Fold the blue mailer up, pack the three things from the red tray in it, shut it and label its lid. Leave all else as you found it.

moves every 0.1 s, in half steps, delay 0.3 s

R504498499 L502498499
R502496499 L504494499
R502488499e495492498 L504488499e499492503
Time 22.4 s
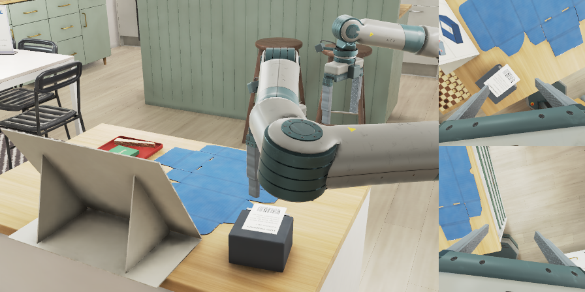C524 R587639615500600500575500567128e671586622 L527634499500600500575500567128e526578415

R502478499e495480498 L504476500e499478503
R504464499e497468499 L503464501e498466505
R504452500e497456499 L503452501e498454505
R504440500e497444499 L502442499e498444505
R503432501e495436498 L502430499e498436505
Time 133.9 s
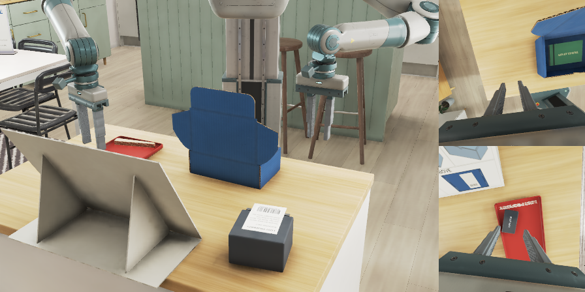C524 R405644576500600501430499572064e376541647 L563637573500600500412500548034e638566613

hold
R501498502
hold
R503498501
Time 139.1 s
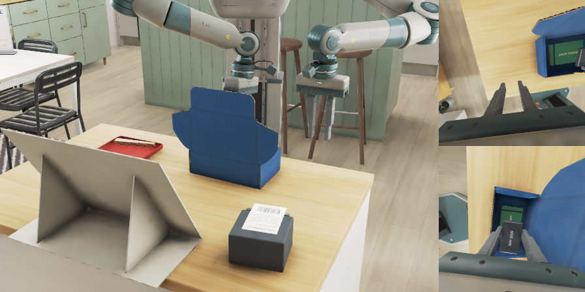C524 R508644590490598482453480414055e438543607 L563637573500600500412500548034e638566613

hold
hold
hold
R499498503
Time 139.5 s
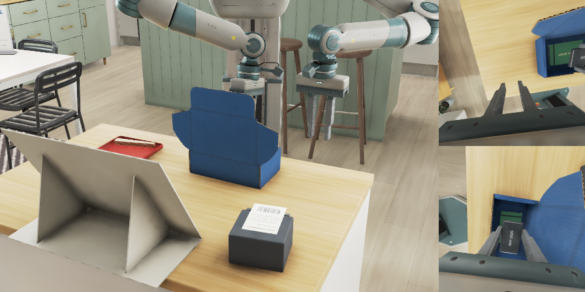C524 R511644588490598482452479414055e440544607 L563637573500600500412500548034e638566613

hold
R497498503
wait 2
R497530503506500498500e503518503
R499562503512500493500e501540508
R499588503518500491500e499558513
R498594501517500489500e494564517
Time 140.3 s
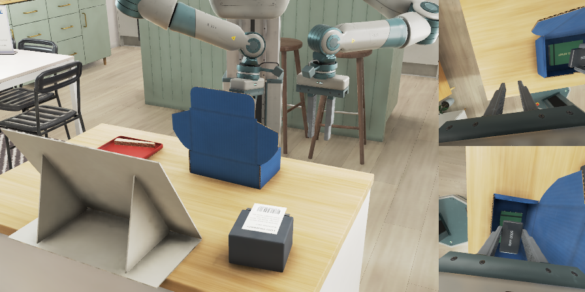C524 R511644588490598482453480414055e440544607 L563637573500600500412500548034e638566613

R496578501517500489500
R496558501515500490500
R499536503514500491500
R499522503512500491500
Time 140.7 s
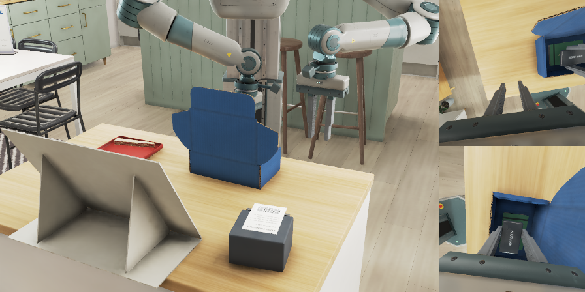C524 R511659588495600492452491413055e440554609 L563637573500600500412500548034e638566613

R499510503
R499504503505500496510
R499500503502500499506
hold
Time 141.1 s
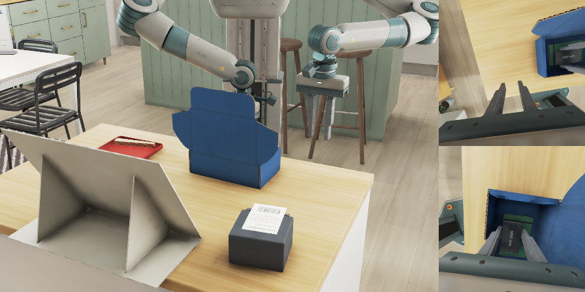C524 R511664588499600499452499412055e439557610 L563637573500600500412500548034e638566613

hold
R499496503
R497478503494500502500
R497456503489500506500
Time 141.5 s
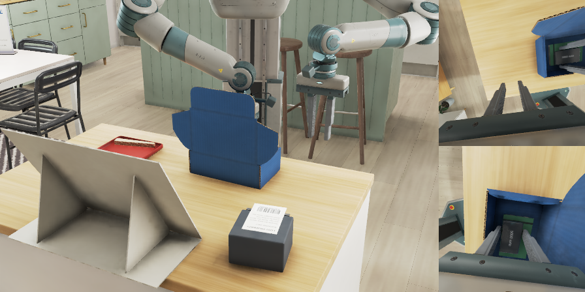C524 R511664588500600500452500412061e439558611 L563637573500600500412500548034e638566613

R497430503482500509500
R495412504479500512500e504434481
R480396516482500509500e484422485
R459390533
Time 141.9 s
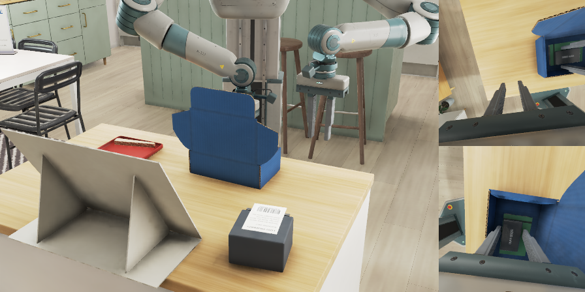C524 R511659588498600496452495413061e438554610 L563637573500600500412500548034e638566613

R421404556
R387424575
R358448588503498501500
R345466593504496500495e350460561
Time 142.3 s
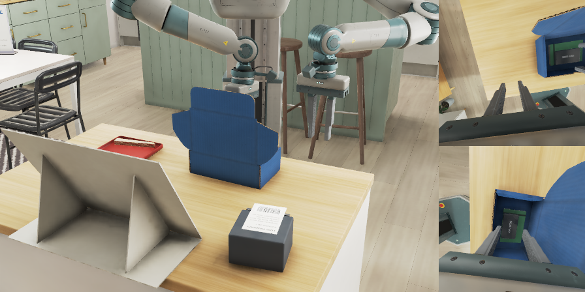C524 R507643592494599487452486413061e433542608 L563637573500600500412500548034e638566613

R339480594506492500500
R337488594508488499494
R336494592510486498500
R334496591510484498494e343472626
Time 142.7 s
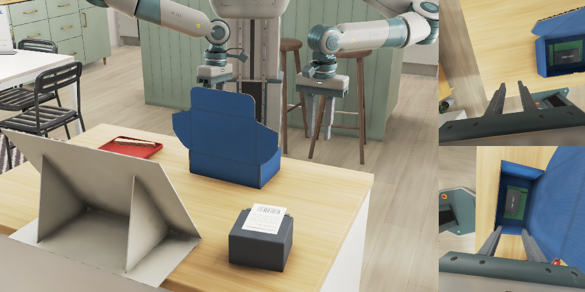C524 R487637603494599488453486413056e416537614 L563637573500600500412500548034e638566613

R335500589511484496500e352468640
R334502587511484496494e360472656
R337510584511484496500e366494677
R338516581509484496497e379520698
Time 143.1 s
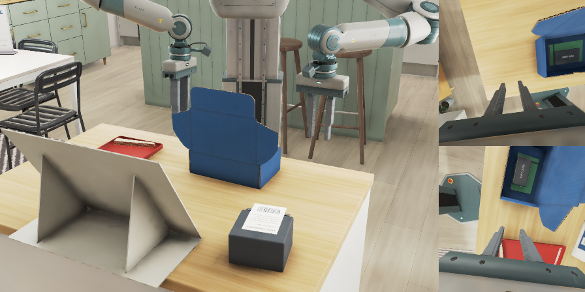C524 R461636617496600492460491409043e391533630 L563637573500600500412500548034e639566613

R346526578507486497500
R358530571508488499500
R383534558
R412534544504494500500e471516597
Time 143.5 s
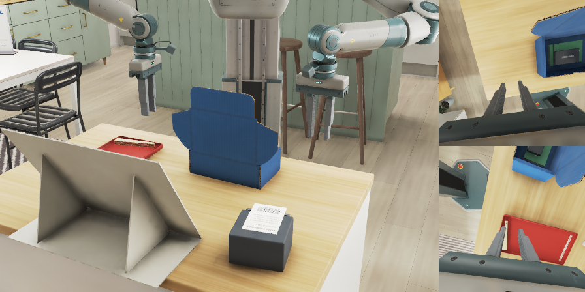C524 R433638631500600498469498405034e364532665 L563637573500600500412500548034e638566613

R446524527
R472512515
hold
hold
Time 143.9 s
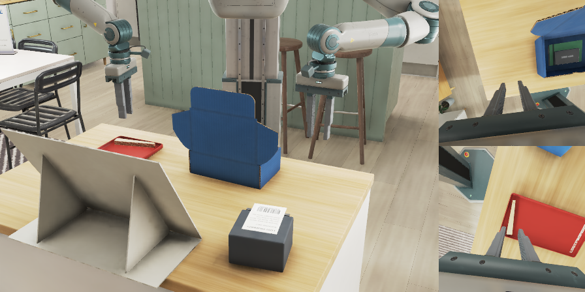C524 R417644638501600500473501404034e358534684 L563637573500600500412500548034e638567613

hold
hold
hold
hold
R503498501
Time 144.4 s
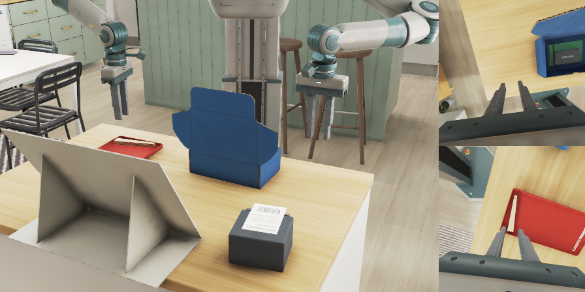C524 R415644639500600500473500404034e357534685 L563637573500600500412500548034e638567613

R504498500
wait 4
R499532503
R495566504
R493602505498500501500
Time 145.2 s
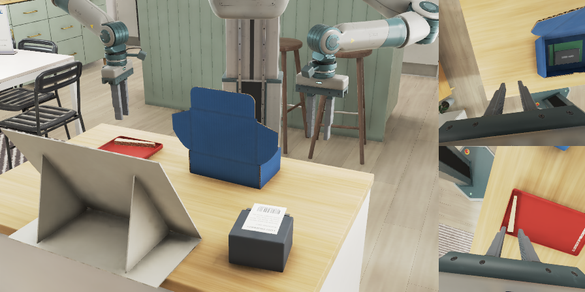C524 R415644639500600500473500404034e358534685 L563637573500600500412500548034e638566613

R495614504
R497598503
R499572503
R501544502
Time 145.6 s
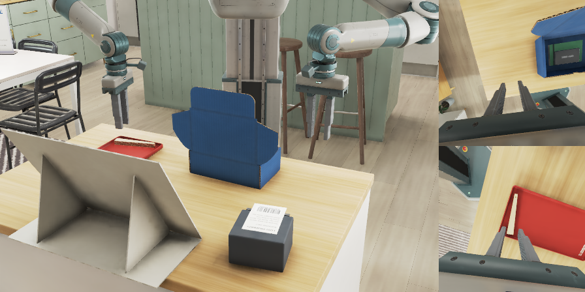C524 R414657639500600500473500404034e359540681 L563637573500600500412500548034e638567613

R501526504
hold
R501504502500500500482
hold
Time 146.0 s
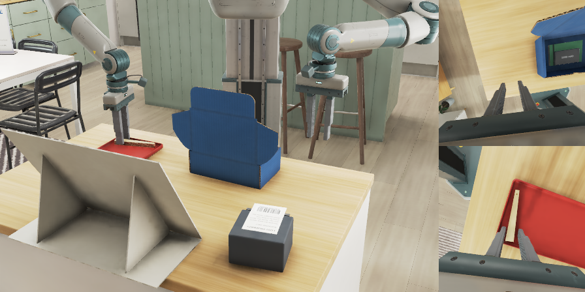C524 R414667639500600500473500404034e361545678 L563637573500600500412500548034e638566613

hold
hold
R501494502
R503476501498500501492e497484499
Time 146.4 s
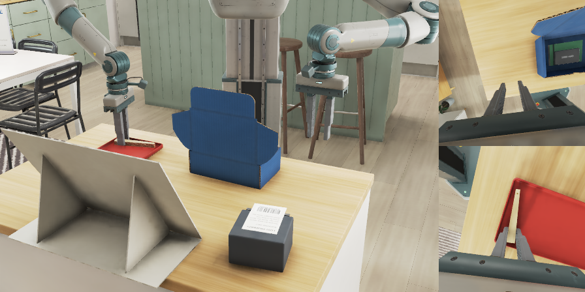C524 R414668639500600500473500404021e361546678 L563637573500600500412500548034e638566613

R506450500
R523414493498502501500
R544388485496506501500
R580380469493510505500
R611388454489514506500
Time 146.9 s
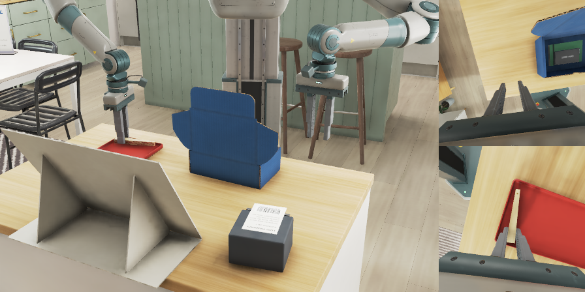C524 R414665639500600499473499404021e361544678 L563637573500600500412500548034e638566613

R638412437486516508500e553506369
R656436426485518506500e581520336
R664458418483518506500e604528319
R667472415483518506500
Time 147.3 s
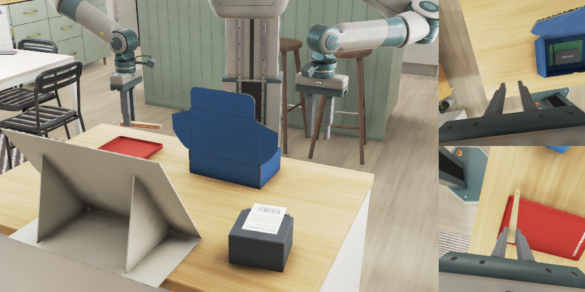C524 R426646634498600495468495406021e363540671 L563637573500600500412500548034e638566613

R668484412483520506500
R668494412482518505500
R668504412488514502500
R665510411e661536383
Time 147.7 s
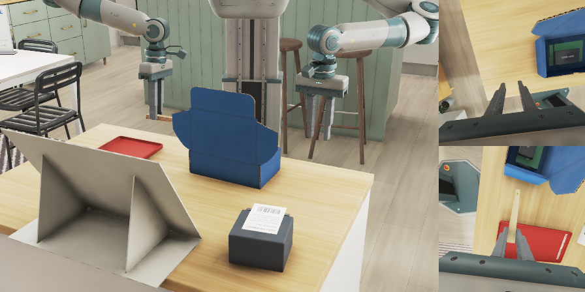C524 R451639621493599487459485410021e381545643 L563637573500600500412500548034e638566613

R656516415e654528403
R642520422497500499500e642524422
R618522438
R593520452
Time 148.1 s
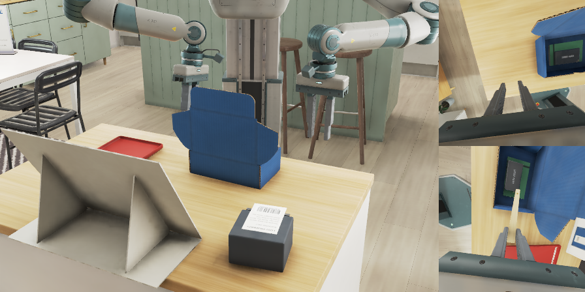C524 R477640607490598482453480414021e406551623 L563637573500600500412500548034e638566613

R557512470
R528506485
R509502496
hold
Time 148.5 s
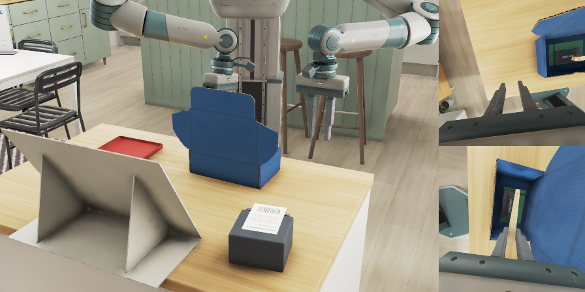C524 R496644596489598482453479414021e422555615 L563637573500600500412500548034e638566613

hold
hold
hold
hold
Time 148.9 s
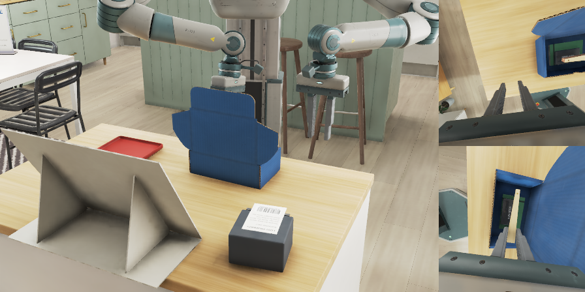C524 R498644595490598481453479414021e423555615 L563637573500600500412500548034e638566613

R496498501
R494498502
hold
hold
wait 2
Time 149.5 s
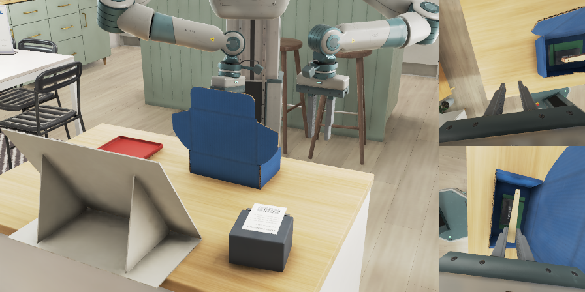C524 R498644595490598481453479414021e423555615 L563637573500600500412500548034e638566613

R499524503506500498500
R497548503512500493500
R497570503518500491500
R497574503519500488500
R499564503517500489500
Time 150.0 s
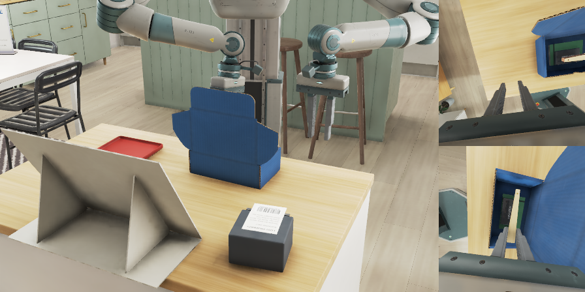C524 R498647595491598484453481414021e423557615 L563637573500600500412500548034e638566613

R499552503515500490500
R499534503514500491500
R499522503512500491500e498508505
hold
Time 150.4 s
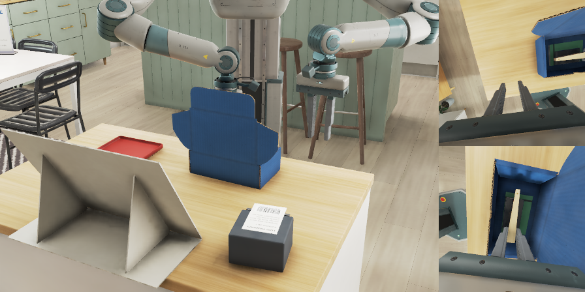C524 R497658595496600494452493412021e422563618 L563637573500600500412500548034e638566613

R499504503505500496510
R499500503502500499507
hold
hold
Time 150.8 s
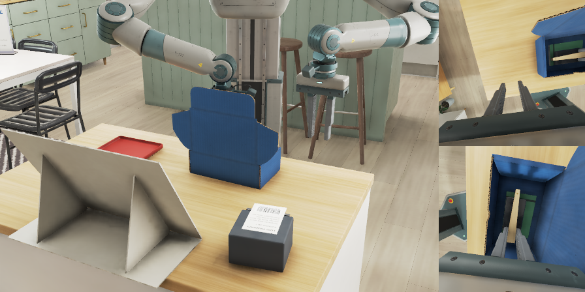C524 R497661595500600499452499412023e421564619 L563637573500600500412500548034e638566613

R499494503
R499478503494500502500
R499456503489500506500 L496496501500502500500
R498436501482500509500 L491486499498516507500
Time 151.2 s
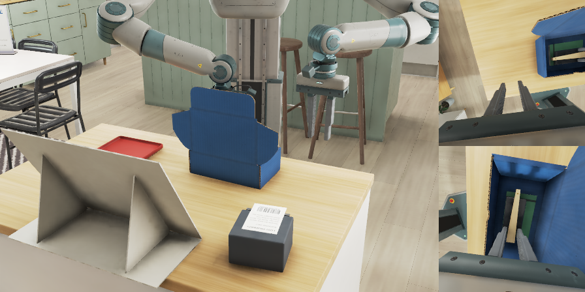C524 R498661595500600500452500412028e421564619 L563637573500600500412500548034e638566613

R497424503479500512500 L485472493496534517500
R495412508482500509500 L473454485492556529500
R487398516 L461442476488576537500
R469388525497502503500e464428495 L452436469488588541500
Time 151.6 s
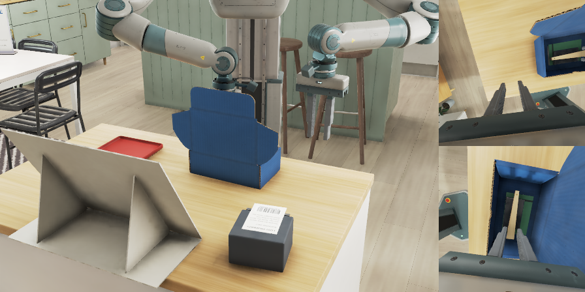C524 R497655595497600494452493412028e421561618 L563636573499600500414499551034e638566613

R446382531503502503503 L447436462487594544500
R421388534510502505500 L441442458486594546500
R403394533516500509500 L439450453486594548500
R392404520521500509500 L438462449484596549500
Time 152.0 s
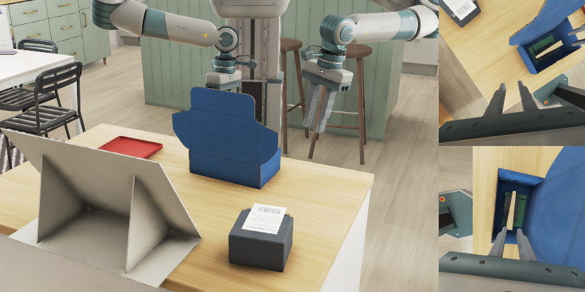C524 R495639597493599488452486413028e419553616 L557628569479598499442488581034e643563615

R387412502521500511500 L436474443484594547500
R399430472521502509500 L438488444485590544500
R419446445521502509503 L444498449486582542500
R448472432518502508500 L453504456488570535500
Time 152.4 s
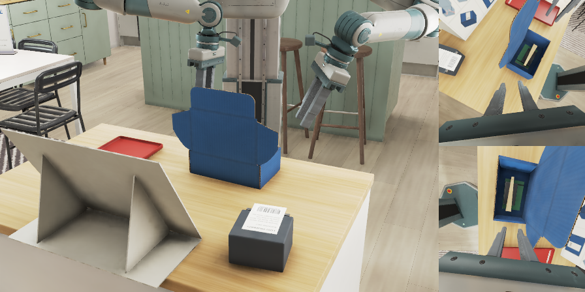C524 R481623601490599495452490413031e407540619 L548621561457590510493486599034e641562613

R475490435514502508500 L464506467489556528500
R494500455 L477504479492536518500
R500500477503500503500
hold
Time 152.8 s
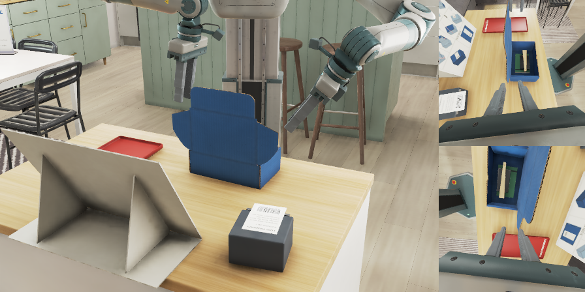C524 R468615592485599506452498412034e402532621 L539621552446580527541497591034e625566604

hold
hold
R499500503
hold
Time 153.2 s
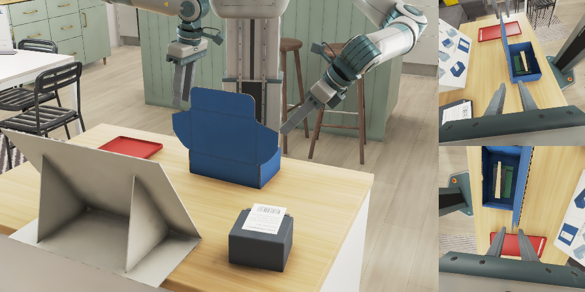C524 R468615589483598508452499412034e404532620 L538621551445578530548501587034e621567603

hold
hold
hold
hold
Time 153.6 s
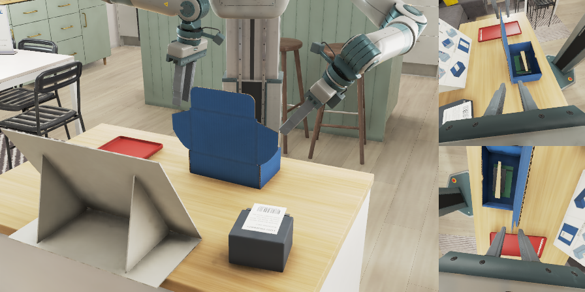C524 R468616589483598508452499412034e404532620 L537621551445578530548501588034e621567603

hold
L500498504
hold
L498496505
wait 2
L499498503
hold
R499504503 L497502503
R493530505e502512499 L481524512
R489560506 L463548521e474522499
R486578508 L454562526
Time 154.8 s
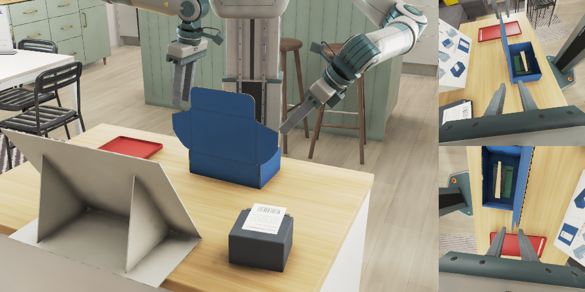C524 R468616589483598508452499412034e404532620 L537621551445578530548501588034e621567603

R486574508499500498466 L456558525500500500466
R489552506 L468540518
hold
L492508507
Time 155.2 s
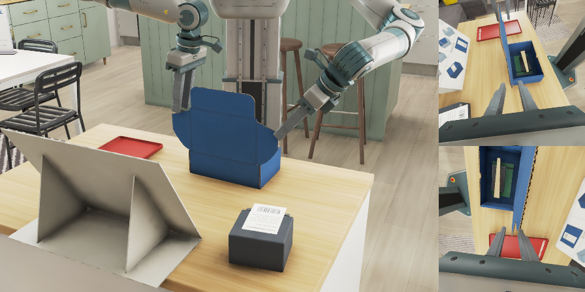C524 R467624589483598508452499412029e404537620 L532628553445578530548501588034e618570604

R499518503500500500500
L491508505502500499500
R499518503500504500500 L491508505502498499500
R501518508499520498500 L494508513502482499500
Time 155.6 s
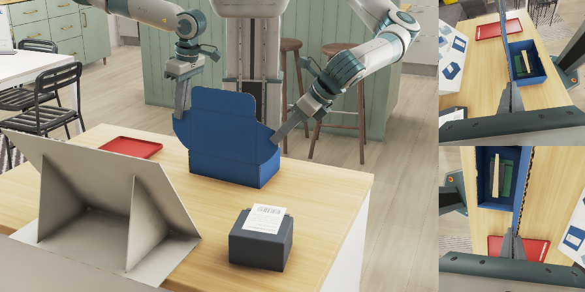C524 R466627590483598508452499412002e404538621 L531631555444578529548501588002e617572604

R508518514499540498500 L499510520502460499500
R512518521499566498500 L501510530500434500500
R520518524499584498500 L502510538500416500500
R524518525499594498500 L497510544502408499500
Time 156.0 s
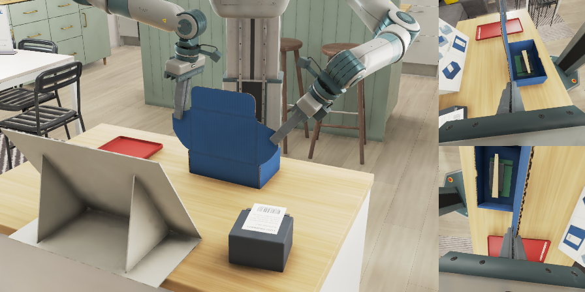C524 R466627590483598508450499414002e404538621 L530631554444578529546501589002e618572604

R528518522499596498500 L492510546504406500500e580538581
R529516519501596497500e498526507 L487510545504408500500e542566582
R529516515501594497500 L480510544504408500500e504602588
R532516511501596497500 L477510541505406502500e469622587
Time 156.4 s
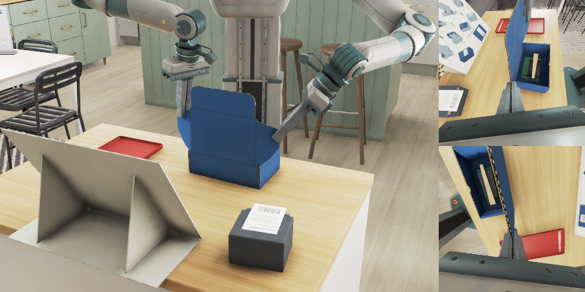C524 R469627592488598513421498439002e403541622 L532631559437578504508502600002e635575615

R533516509499600498500 L474510540501404504500e441628580
R535518508495600498500 L472512539498404507500e419630580
R538520509487596501500 L474514538494406513500
R537524514477586502500 L477518536486416520500
